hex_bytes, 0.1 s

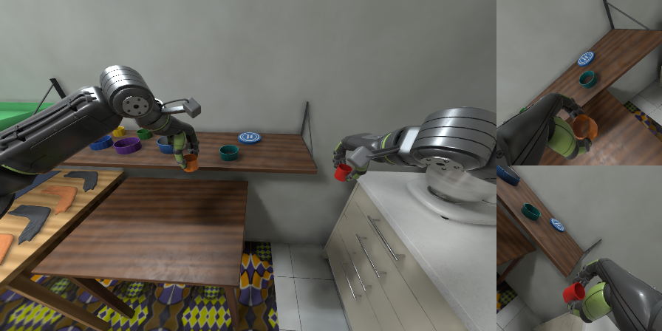R 251 256 347, 10 95 28, -16 -27 95, 28, tips 16 23 124, 24 67 126, 6 66 125, -10 43 56, -22 42 51. L -171 257 400, 1 100 -1, -15 -1 -99, 39, tips 15 -18 124, 23 -73 125, 6 -71 125, -10 -43 56, -22 -42 51. Base. Head 0 35. Camera 1444, 0 57 82, 100 0 0

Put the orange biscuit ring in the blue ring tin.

80F8047FC7FC7F97FADB68008008008008008008008008008008008008008008007F0802803800800800BFF8008008008008008008008008008008008008008008007638E07F3800800
